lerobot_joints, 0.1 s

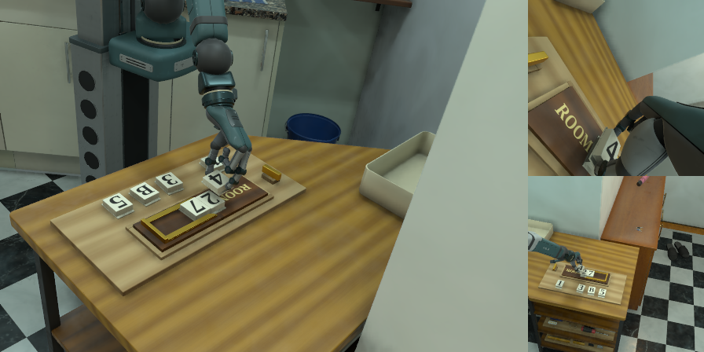R joints 41 31 106 0 -32, 514 -404 81, -9 -35 -93, 96 -28 2, 28, tips 15 16 124, 15 73 126, 7 45 63. Torso joints 558. Camera 913 -1145 660, -32 77 -56, 88 46 14
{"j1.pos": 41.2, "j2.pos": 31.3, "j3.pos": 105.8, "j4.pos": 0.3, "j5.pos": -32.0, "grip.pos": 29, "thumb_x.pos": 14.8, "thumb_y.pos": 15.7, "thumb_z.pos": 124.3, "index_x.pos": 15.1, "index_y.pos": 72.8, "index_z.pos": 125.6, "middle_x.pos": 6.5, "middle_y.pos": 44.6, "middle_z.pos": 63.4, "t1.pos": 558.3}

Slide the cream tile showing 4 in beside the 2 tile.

{"j1.pos": 39.3, "j2.pos": 32.7, "j3.pos": 106.3, "j4.pos": -1.4, "j5.pos": -31.1, "grip.pos": 14, "thumb_x.pos": 15.0, "thumb_y.pos": 23.6, "thumb_z.pos": 123.3, "index_x.pos": 15.9, "index_y.pos": 64.0, "index_z.pos": 123.7, "middle_x.pos": 6.5, "middle_y.pos": 44.7, "middle_z.pos": 63.4, "t1.pos": 558.3}
